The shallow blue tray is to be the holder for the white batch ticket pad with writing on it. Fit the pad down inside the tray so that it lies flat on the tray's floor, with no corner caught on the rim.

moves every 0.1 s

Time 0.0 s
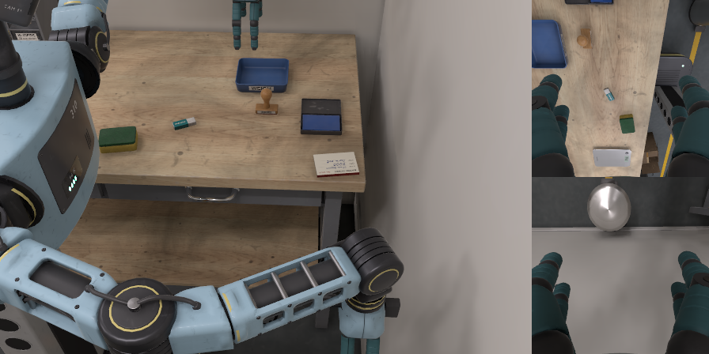C546 R536714367500600500507500600112t519434631i519566631m481566631r481434631e463659344 L492675538500600500493500400112t519566631i519434631m481434631r481566631e417624553

R499499499 L498499499
Le503504502
Le504512506
R498500500 L499500499t500498500i500503500m500503500r500497500e506519509
R498500500 L498508500t500488500i500512500m500512500r500488500e505522510
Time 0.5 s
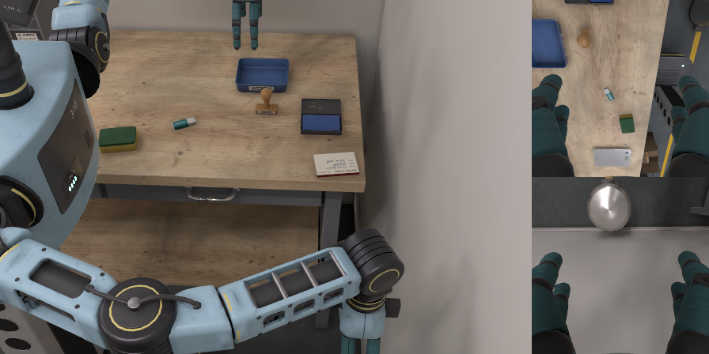C546 R537714367500600500507500600112t519434631i519566631m481566631r481434631e463659344 L492675538500600500493500400112t519566631i519435631m481435631r481565631e417627555

L496520500500499500500t500488500i500512500m500512500r500488500
L494536500t500497500i500505501m500505501r500495501
L493550500500498500500t500500499i500500499m500500499r500500499
L492560499500498500500t500496501i500506501m500506501r500494501
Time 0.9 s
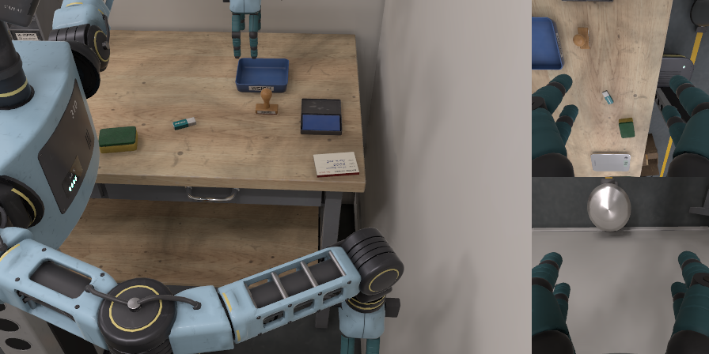C546 R536714367500600500507500600112t519434631i519566631m481566631r481434631e463659344 L491684538500600500494500400097t519557631i519444632m481444632r481556632e417635558

L491565499500497500500t500484501i500521501m500521501r500479501
L491568499t500499500i500501500m500501500r500499500
L493568498501497500500t500503499i500496499m500496499r500504499
L500567495501497499500t500506499
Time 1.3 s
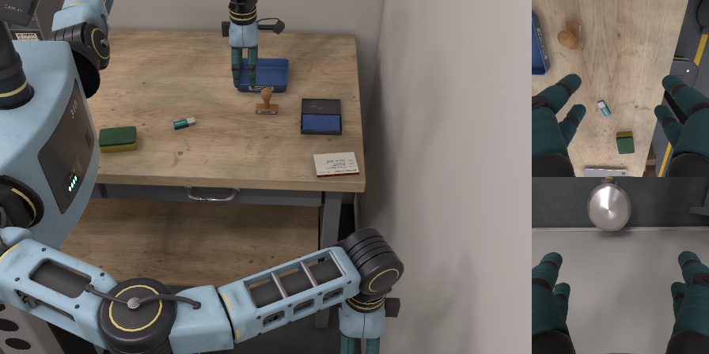C546 R536714367500600500507500600112t519434631i519566631m481566631r481434631e463659344 L489706538499600500497500400085t519551632i519451632m481451632r481549632e416640560

L510565491500497499500
L522558487500497499500
L534548483500497499500e531609492
L544536479500497499500
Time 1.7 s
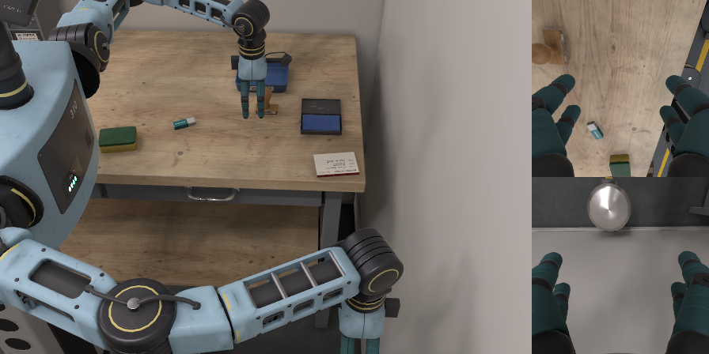C546 R536714367500600500507500600112t519434631i519566631m481566631r481434631e463659344 L495726535499600500500500400090t519553631i519447631m481447631r481553631e423663561

L553525474501497499500
L559516469501498499500
L562510467501497499500
L563508468
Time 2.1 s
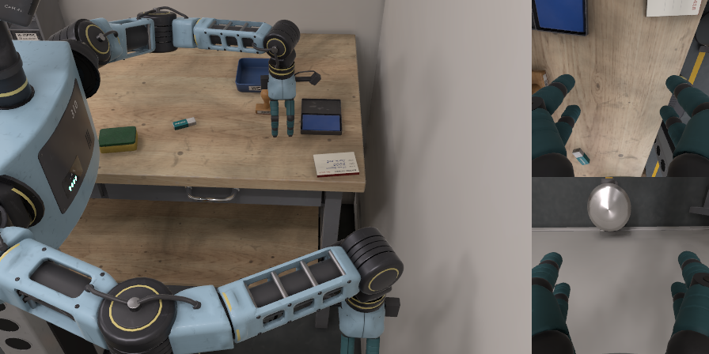C546 R536714367500600500507500600112t519434631i519566631m481566631r481434631e463659344 L513733527499600499504499400090t519553631i519447631m481447631r481553631e440686550

L563510469501497499500
L561514471
L558519472501497499500
L551522475
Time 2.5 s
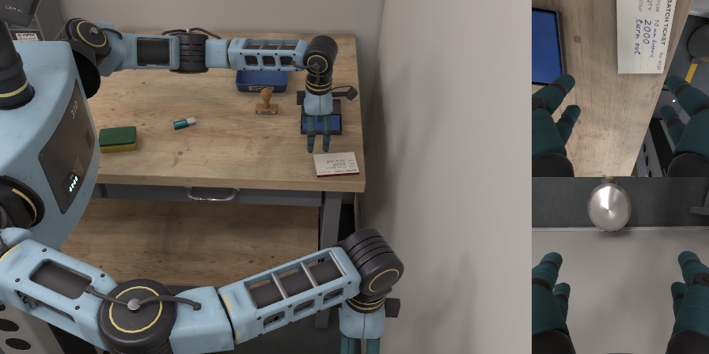C546 R536714367500600500507500600112t519434631i519566631m481566631r481434631e463659344 L533738518499600499507499400090t519553631i519447631m481447631r481553631e458689533

L541523480501498498500
L528518486
hold
hold
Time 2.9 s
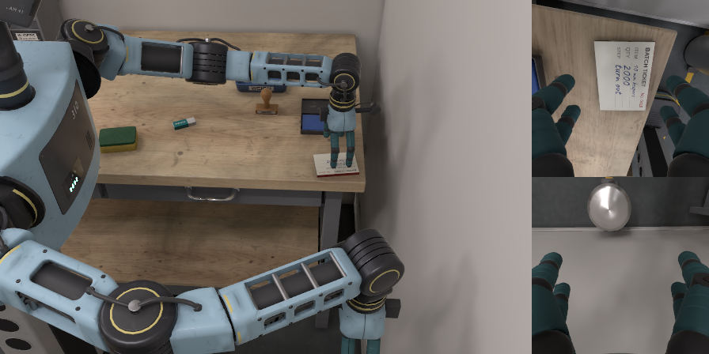C546 R537714367500600500507500600112t519434631i519566631m481566631r481434631e463659344 L544745513499600500508500400090t519553631i519447631m481447631r481553631e468686520

hold
hold
hold
hold
hold
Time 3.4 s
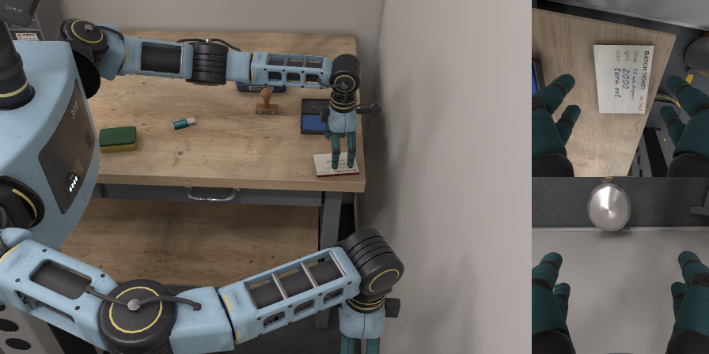C546 R536714367500600500507500600112t519434631i519566631m481566631r481434631e463659344 L545745513500600500508500400090t519553631i519447631m481447631r481553631e468686520

hold
L497499499
hold
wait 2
L496509499
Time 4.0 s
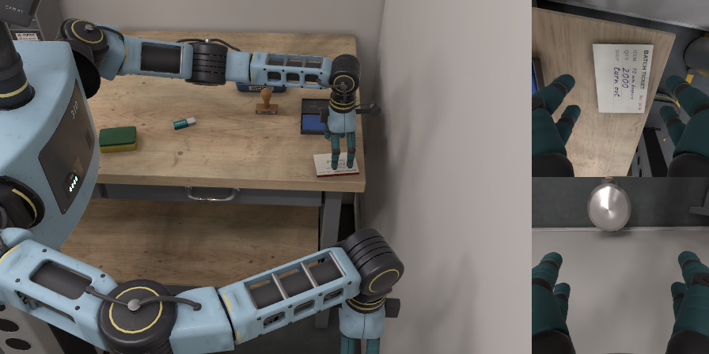C546 R536714367500600500507500600112t519434631i519566631m481566631r481434631e463659344 L545745513500600500508500400090t519553631i519447631m481447631r481553631e468686520

L495519499t500496501i500505501m500505501r500495501
L495526499t500497500i500503500m500503500r500497500
L496526499t500497500i500504500m500504500r500496500
L497521499t500498499i500502499m500502499r500498499
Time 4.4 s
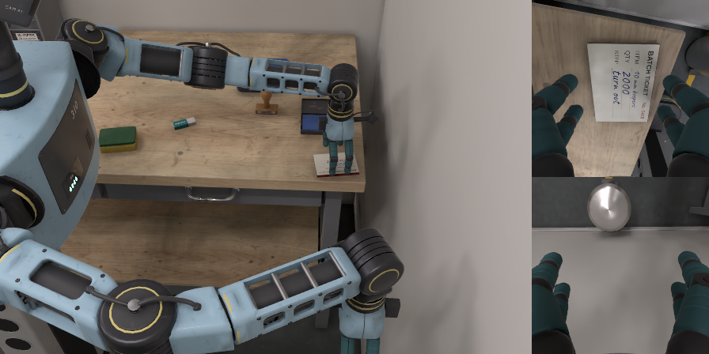C546 R536714367500600500507500600112t519434631i519566631m481566631r481434631e463659344 L544752513500600500508500400084t519550631i519450632m481450632r481550632e467688519

L497516499t500498500i500503500m500503500r500497500
Lt500501500i500499500m500499500r500501500
L498504500t500499500i500500499m500500499r500500499
Lt500499500i500500499m500500499r500500499
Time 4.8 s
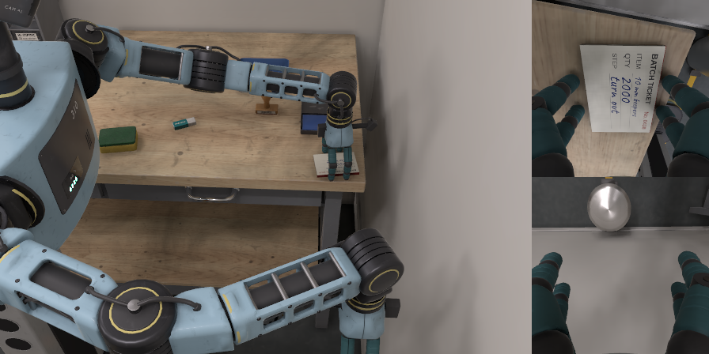C546 R536714367500600500507500600112t519434631i519566631m481566631r481434631e463659344 L543756512500600500508500400081t519549631i519452631m481452631r481549631e467689518

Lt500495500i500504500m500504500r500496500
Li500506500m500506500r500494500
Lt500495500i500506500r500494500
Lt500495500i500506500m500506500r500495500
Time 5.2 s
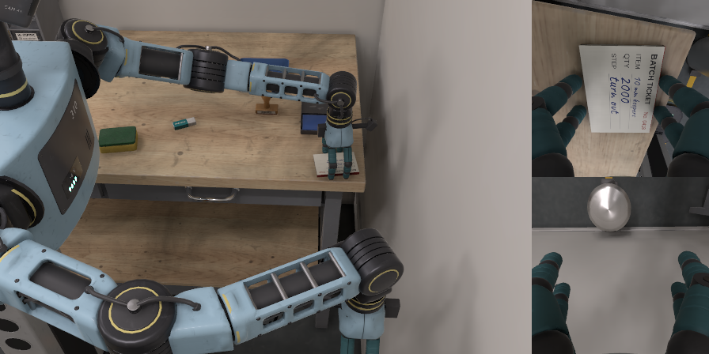C546 R536714367500600500507500600112t519434631i519566631m481566631r481434631e463659344 L544756512500600500508500400074t519546631i519455631m481455631r481545631e467689518

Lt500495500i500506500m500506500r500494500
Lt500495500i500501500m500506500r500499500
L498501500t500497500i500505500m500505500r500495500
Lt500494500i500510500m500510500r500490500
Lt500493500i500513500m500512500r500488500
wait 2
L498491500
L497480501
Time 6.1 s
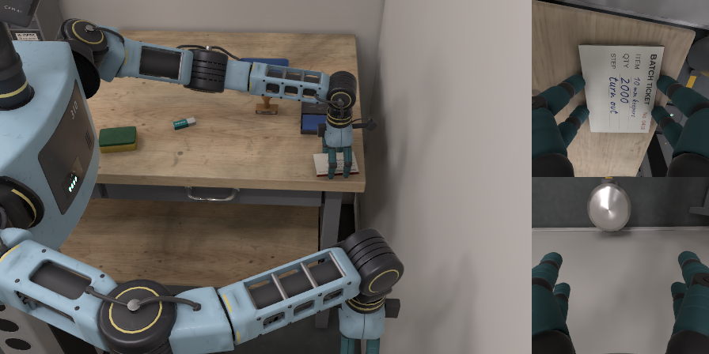C546 R536714367500600500507500600112t519434631i519566631m481566631r481434631e463659344 L543755512500600500508500400070t519543631i519458631m481457631r481543631e467689518

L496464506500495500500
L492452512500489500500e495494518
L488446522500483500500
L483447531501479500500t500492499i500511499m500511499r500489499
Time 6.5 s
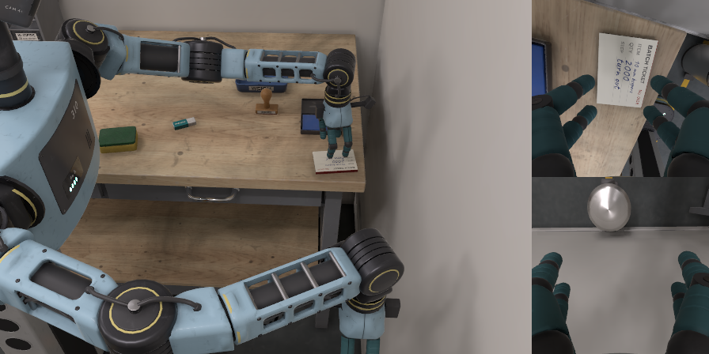C546 R536714367500600500507500600112t519434631i519566631m481566631r481434631e463659344 L541741517501600500520500402053t519537631i519468631m481467631r481533631e465688524

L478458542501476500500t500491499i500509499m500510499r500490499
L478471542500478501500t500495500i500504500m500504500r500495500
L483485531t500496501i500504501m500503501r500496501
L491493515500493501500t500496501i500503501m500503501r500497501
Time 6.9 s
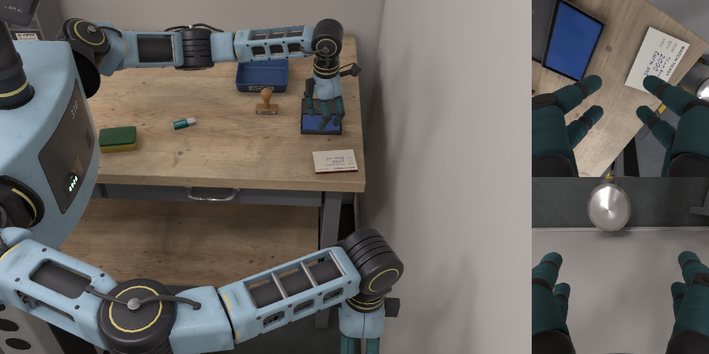C546 R536714367500600500507500600112t519434631i519566631m481566631r481434631e463659344 L535732528501600500540500409039t519529631i519475631m481474631r481526631e459686534

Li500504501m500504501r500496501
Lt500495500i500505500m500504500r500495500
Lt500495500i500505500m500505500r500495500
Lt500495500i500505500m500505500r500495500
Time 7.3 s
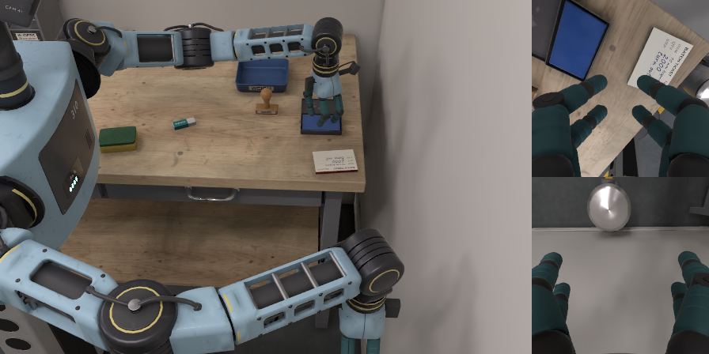C546 R536714367500600500507500600112t519434631i519566631m481566631r481434631e463659344 L535731529500600501541501409027t519523631i519480631m481479631r481520631e459686534

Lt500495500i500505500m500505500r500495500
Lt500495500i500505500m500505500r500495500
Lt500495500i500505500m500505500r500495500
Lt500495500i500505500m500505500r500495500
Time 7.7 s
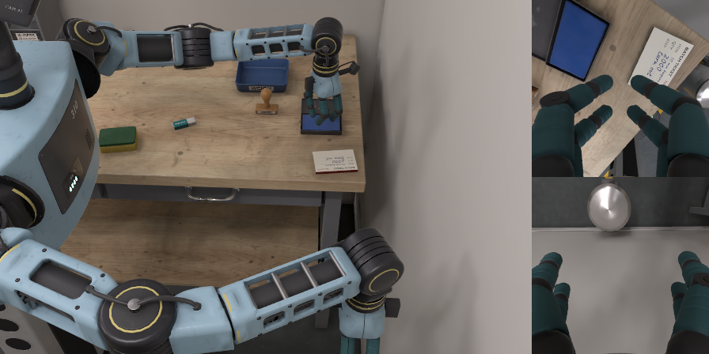C546 R536714367500600500507500600112t519434631i519566631m481566631r481434631e463659344 L535731529500600501541501409017t519518631i519485631m481484631r481515631e459686534

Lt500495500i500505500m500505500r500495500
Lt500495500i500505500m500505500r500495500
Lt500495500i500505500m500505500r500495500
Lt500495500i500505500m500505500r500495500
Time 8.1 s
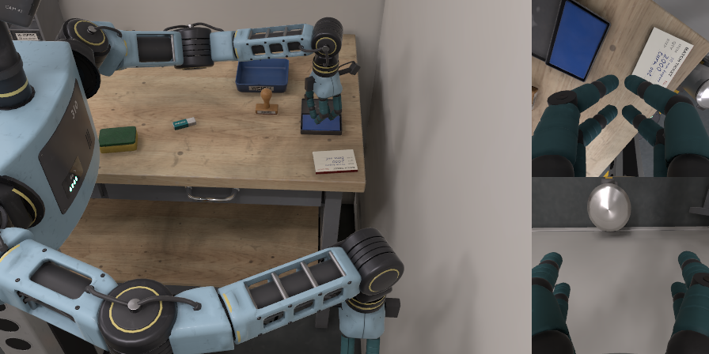C546 R536714367500600500507500600112t519434631i519566631m481566631r481434631e463659344 L535731529500600501541501409003t519511631i519491631m481490631r481509631e459686534

Lt500495500i500505500m500505500r500495500
L499499499t500506500i500492500m500493500r500508500
L502501493500504500500t500519500i500479500m500480500r500521500
L506504487500508500500t500526501i500468500m500469500r500532500
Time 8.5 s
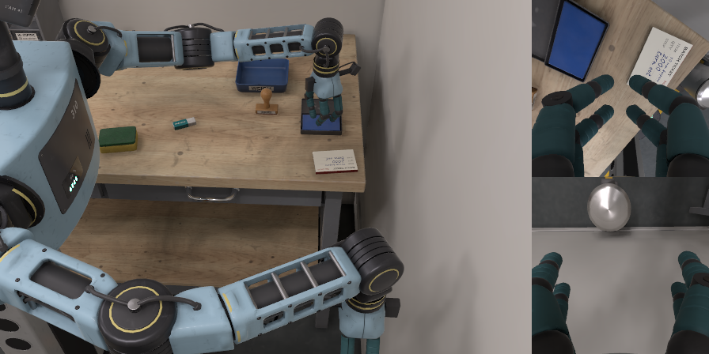C546 R536714367500600500507500600112t519434631i519566631m481566631r481434631e463659344 L536732528500600501540501408024t519521632i519481632m481481632r481519632e459686534

L512509478500514500500t500532501i500463500m500463500r500537500
L515514473500517500500t500528499i500471499m500471499r500529499
L516520470499520500500
L515524472499521500500r500508499
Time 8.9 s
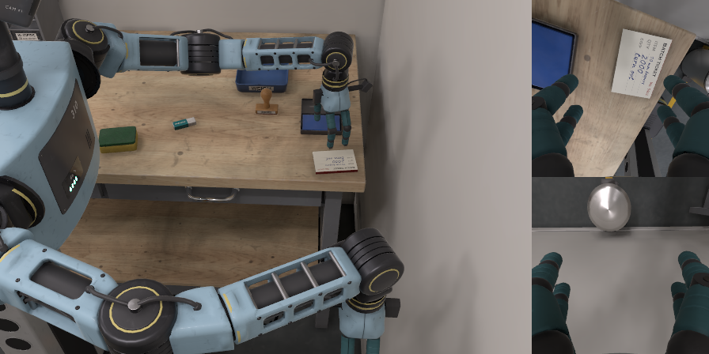C546 R536714367500600500507500600112t519434631i519566631m481566631r481434631e463659344 L540736521499600501525501403085t519551631i519450632m481450631r481550632e464685528

L512525477500518499500m500497500
L509522483500514499500
L504515490500509499500
hold
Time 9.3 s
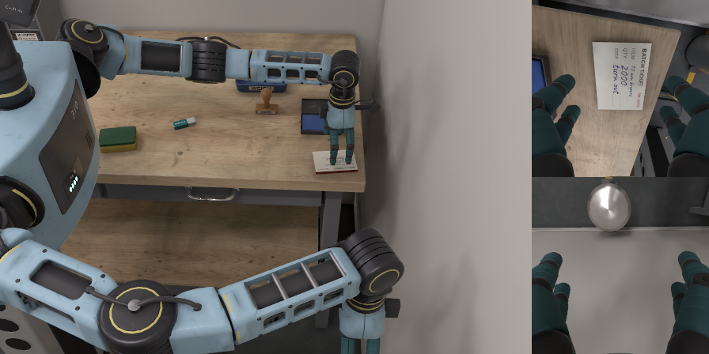C546 R536714367500600500507500600112t519434631i519566631m481566631r481434631e463659344 L544744515499600500506500400090t519553631i519447631m481447631r481553631e467686521

hold
hold
hold
L497511500
L496521500
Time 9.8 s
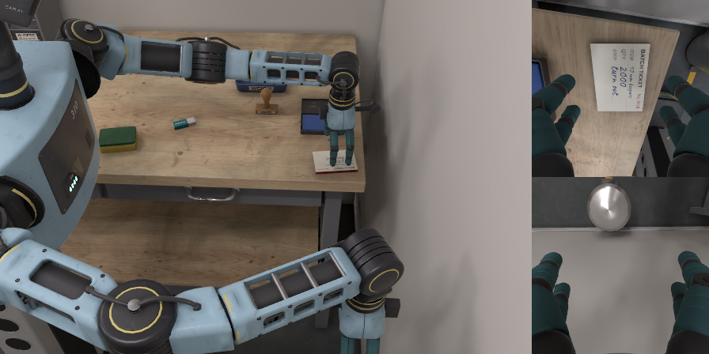C546 R536714367500600500507500600112t519434631i519566631m481566631r481434631e463659344 L544745515500600500505500400090t519553631i519447631m481447631r481553631e467686521

L496529500500499499500
L496528500t500499500i500501500
L497523500t500495501i500507501m500506501r500494501
L498517500t500498500i500502500m500502500r500498500
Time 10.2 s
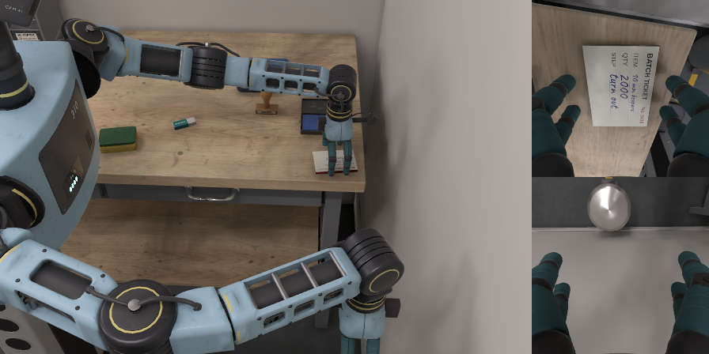C546 R536714367500600500507500600112t519434631i519566631m481566631r481434631e463659344 L543754515500600500506500400087t519552631i519449631m481448632r481552631e467689519

L498510500t500496500i500505500m500505500r500495500
Lt500501500i500498500m500499500r500501500
Lt500495500i500504500m500504500r500496500
L498502500t500495500i500504500
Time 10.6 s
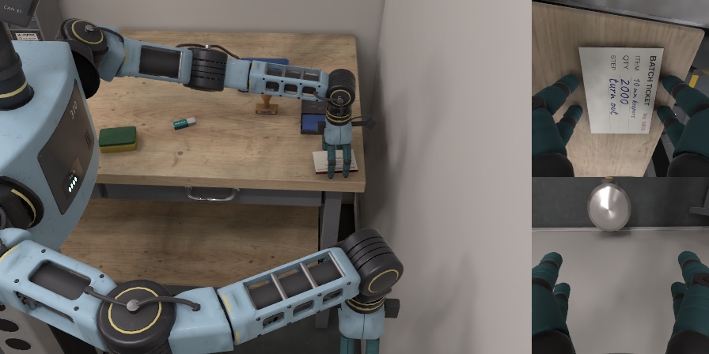C546 R536714367500600500507500600112t519434631i519566631m481566631r481434631e463659344 L543756515501600500506500400082t519549631i519451631m481449631r481550631e467689518

hold
Lt500495500i500505500m500505500r500495500
Lt500495500i500505500
Lt500495500i500505500m500505500r500495500
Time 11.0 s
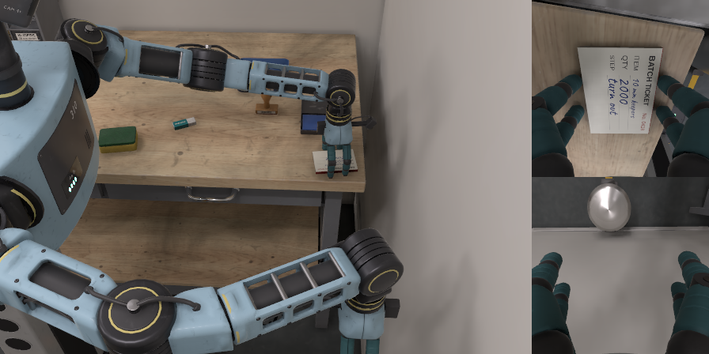C546 R536714367500600500507500600112t519434631i519566631m481566631r481434631e463659344 L543756514501600500506500400073t519543631i519455631m481452631r481548631e467689518

Lt500495500i500505500m500505500r500495500
Lt500499500i500501500m500506500r500495500
Lr500494500
Lm500506500r500494500
Lm500506500r500494500
Lm500501500r500494500
Lt500498500i500504500m500504500r500496500
Lt500494500i500509500m500509500r500491500
Lt500492500i500513500m500513500r500488500
Li500512500
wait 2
L498492501
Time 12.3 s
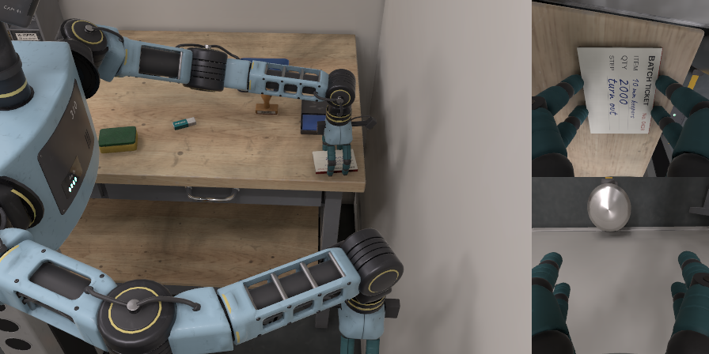C546 R536714367500600500507500600112t519434631i519566631m481566631r481434631e463659344 L543756515501600500506500400070t519542631i519456631m481456631r481542631e467689518

L497481502500499500500
L496464506500494500500
L492452511500489500500
L487446521500483500500e492492523
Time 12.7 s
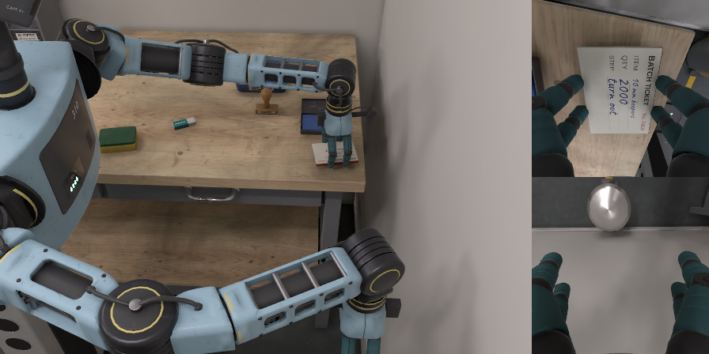C546 R537714367500600500507500600112t519434631i519566631m481566631r481434631e463659344 L543747516501600500511500401070t519542631i519456631m481457631r481542631e465688523

L483447530500478501500
L478458541500476501500
L474470550500475501500
L470483556500474501500
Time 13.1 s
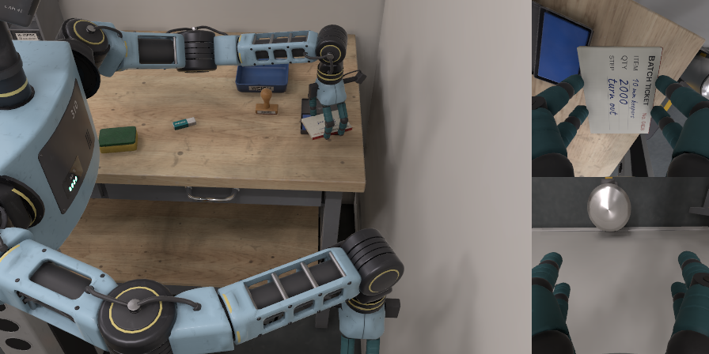C546 R536714367500600500507500600112t519434631i519566631m481566631r481434631e463658344 L537733527501600500535500406070t519542631i519456631m481457631r481542631e460686533

L468490559500474500500
L467495560500474500500
L467497560500475500500
L468498560500475501500
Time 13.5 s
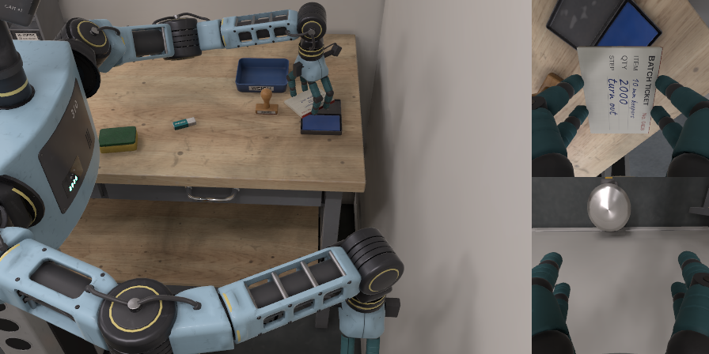C546 R536714367500600500507500600112t519434631i519566631m481566631r481434631e463658344 L527731547501600500560500420070t519542631i519456631m481457631r481542631e450684544

L468498560500475501500
L469498560501474500500e478493518
L468498560501474500500
L468498559501474500500
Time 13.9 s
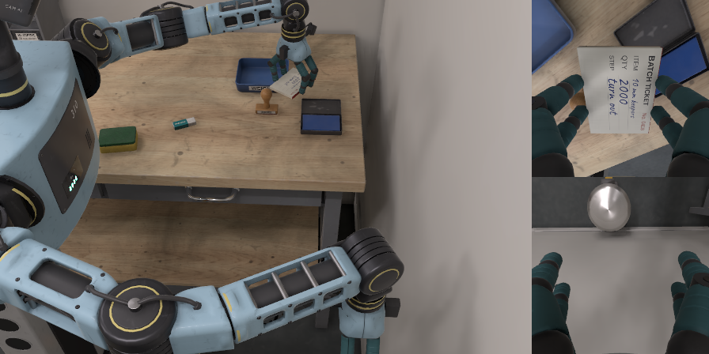C546 R536714367500600500507500600112t519434631i519566631m481566631r481434631e463659344 L518731564501600500578500438069t519542631i519456631m481457631r481542631e441682551

L468499559501475500500
L468502558501475500500
L468506558501475500500
L469512556501475500500
